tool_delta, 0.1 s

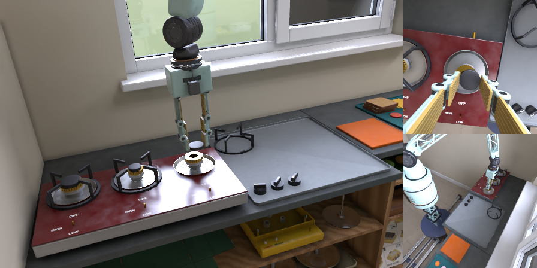R -55 492 998, 2 100 0, 95 -2 30, 48. Base. Camera 1409, -3 43 90, 100 7 0

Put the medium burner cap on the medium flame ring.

R501489516502500499494 B500500500
